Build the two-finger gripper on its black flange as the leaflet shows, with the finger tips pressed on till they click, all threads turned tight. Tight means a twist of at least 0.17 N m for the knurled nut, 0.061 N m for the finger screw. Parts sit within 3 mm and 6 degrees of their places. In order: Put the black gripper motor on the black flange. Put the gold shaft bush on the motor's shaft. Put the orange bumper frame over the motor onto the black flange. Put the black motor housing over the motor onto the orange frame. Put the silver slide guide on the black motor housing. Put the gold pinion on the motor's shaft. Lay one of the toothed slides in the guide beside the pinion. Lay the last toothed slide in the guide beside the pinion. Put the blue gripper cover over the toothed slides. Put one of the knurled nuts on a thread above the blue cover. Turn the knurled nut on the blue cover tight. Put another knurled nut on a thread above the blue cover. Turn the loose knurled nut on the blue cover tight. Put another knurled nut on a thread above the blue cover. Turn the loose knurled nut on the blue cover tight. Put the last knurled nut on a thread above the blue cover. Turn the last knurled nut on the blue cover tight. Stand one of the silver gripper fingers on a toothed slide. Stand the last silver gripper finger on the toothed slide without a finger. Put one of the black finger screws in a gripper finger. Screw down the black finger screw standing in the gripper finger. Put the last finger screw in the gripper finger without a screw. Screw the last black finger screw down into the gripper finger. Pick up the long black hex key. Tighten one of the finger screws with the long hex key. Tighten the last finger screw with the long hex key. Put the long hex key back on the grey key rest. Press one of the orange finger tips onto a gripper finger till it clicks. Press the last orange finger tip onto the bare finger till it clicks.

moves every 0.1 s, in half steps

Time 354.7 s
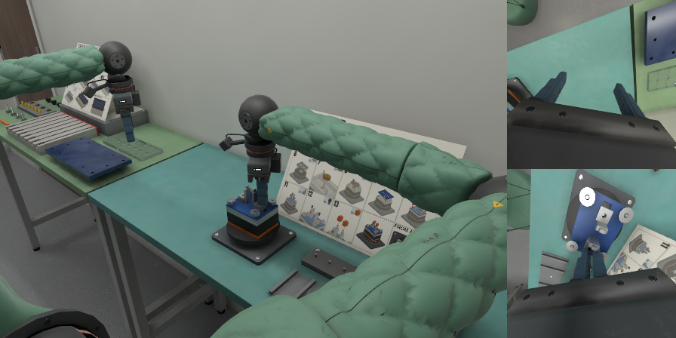C527 R498632455500600500516500599007e581584359 L406611522500600500473500596088e297561456

R500496496500528500500
R499496493500572500500
R498496492501600498500
R497496494501608498500
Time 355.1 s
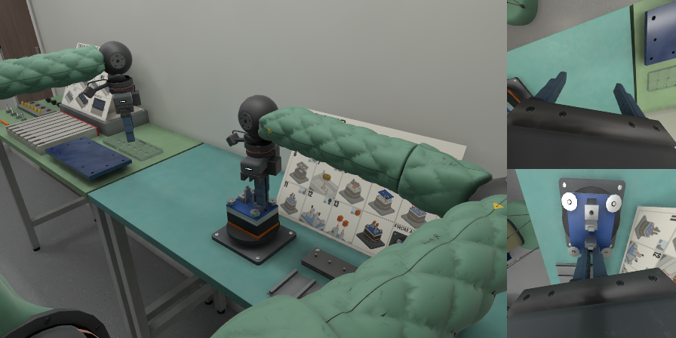C527 R498631454500600500557500582007e581584359 L406611522500600500473500596088e297561456

R497496494500606500500e492506510
R498498495502596501500
R497498496501580498510
R499498497501546498506
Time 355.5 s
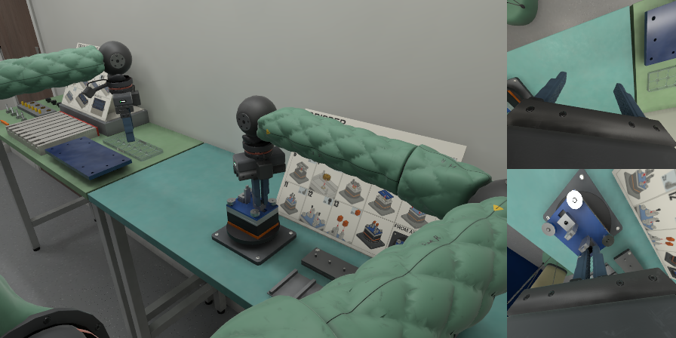C527 R497631453500600500597500525008e581585359 L406611522500600500473500596088e297561456

hold
R502498496
R502496496500486500500
R504496497500446500500
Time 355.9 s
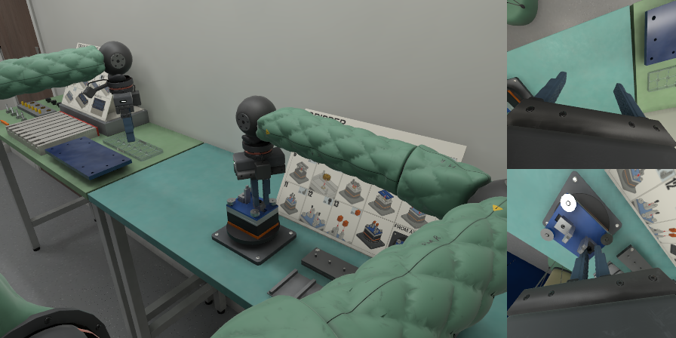C527 R497631454500600500597500522013e581585359 L406611522500600500473500596088e297561456

R503498499500408500500
R504498500500394500500
R504496500500392500500
R504496502499400502500
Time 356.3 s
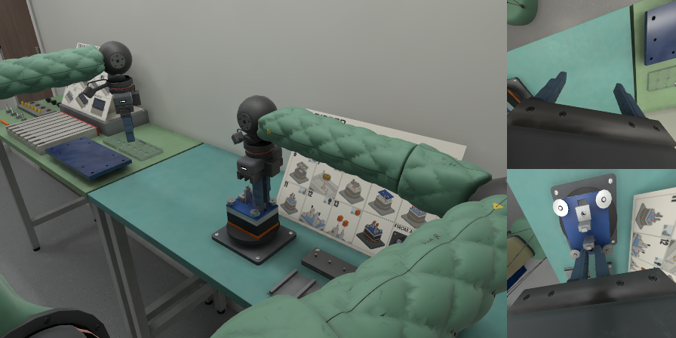C527 R498632454501600500557500582013e581584359 L406611522500600500473500596088e297561456

R502496501499410502487
R502496501500442500500
R501496498500478500500
hold
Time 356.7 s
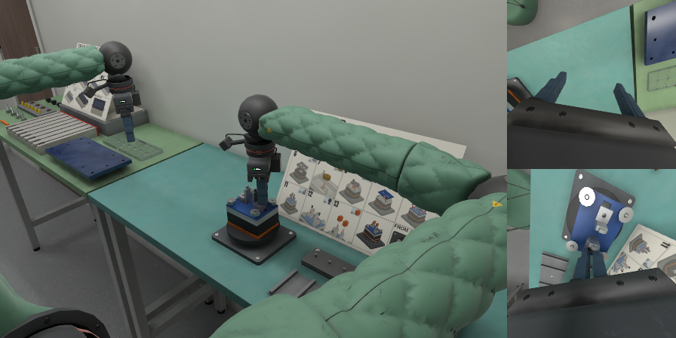C527 R498631455500600499516501599007e581584359 L406611522500600500473500596088e297561456

R500498496502502501500
R500498496502536501500
R499498493500580500500e493506508
R498498492501604498500
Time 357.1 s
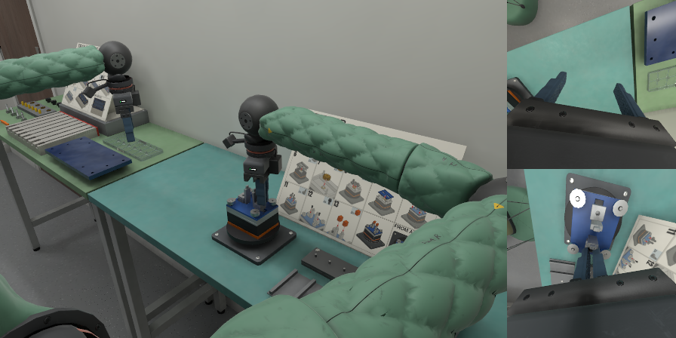C527 R498631454500600500543500590007e581584359 L406611522500600500473500596088e297561456

R497498494501608498500
R496498495500602500500
R497498496500598500500
R499498497501572498510
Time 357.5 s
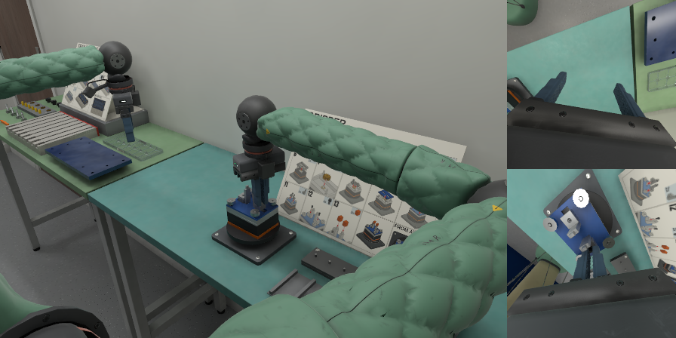C527 R497631454500600499591500542007e581586359 L406611522500600500473500596088e297561456

R502498496501536498506
hold
hold
R501496498502478501500
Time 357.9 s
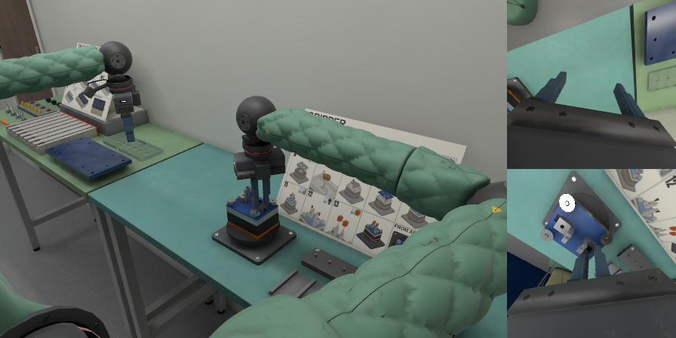C527 R497632453500600499598500518013e581586359 L406611522500600500473500596088e297561456

R501496498500436500500
R504496500500404500500e496494507
R504496500500392500500
R504498500500392500500
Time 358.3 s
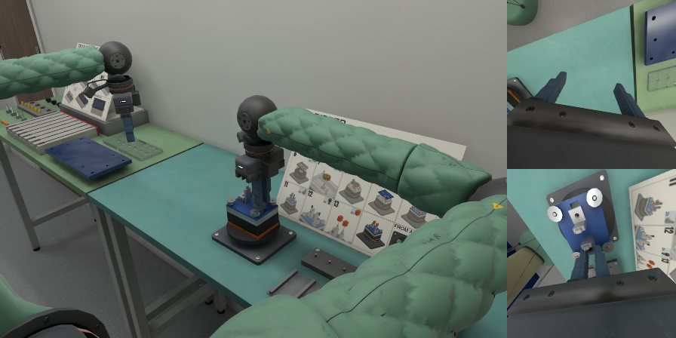C527 R498631454500600500577500564013e581584359 L406611522500600500473500596088e297561456

R504498502500402500500
R502496501499416502487
R501496498499448502500
R501496498502482501500
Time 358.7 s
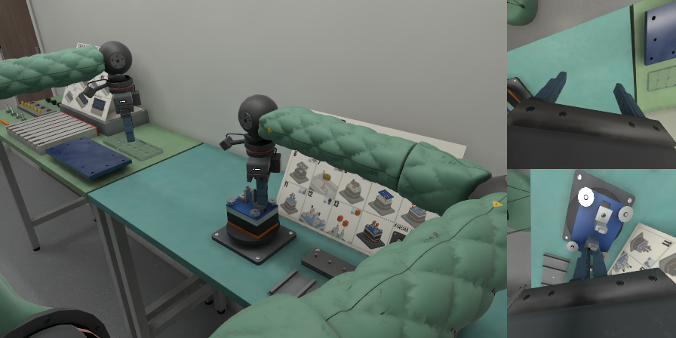C527 R498631455500600499518501598007e581584359 L406611522500600500473500596088e297561456

hold
R500498496500508500500
R498498495500546500500
R499498493500586500500
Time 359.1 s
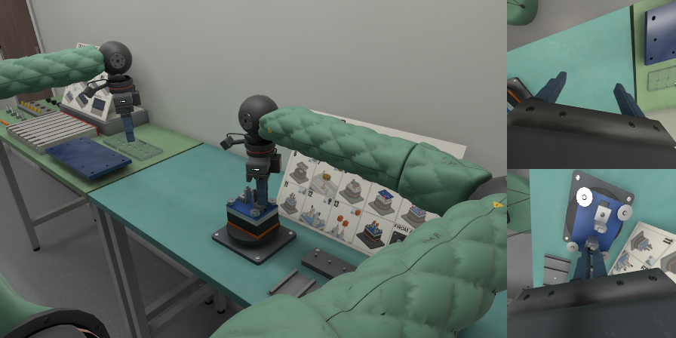C527 R498631454500600500530500595007e581584359 L406611522500600500473500596088e297561456

R499498493500604500500e493508508
R497498494501610498500
R497498494501602498500
R497498496501592498510
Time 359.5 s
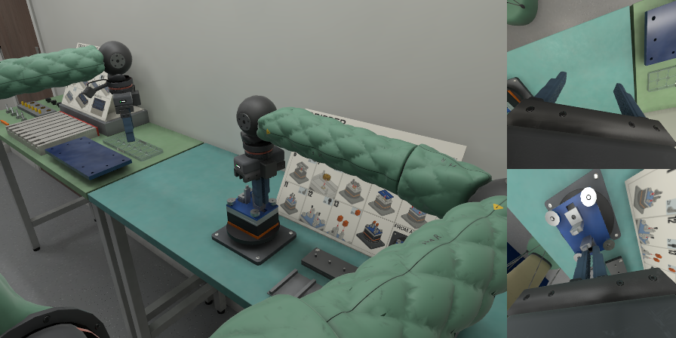C527 R497632453500600500588500547007e581585359 L406611522500600500473500596088e297561456

R499498497500566500506
R499498497500532500500
hold
hold
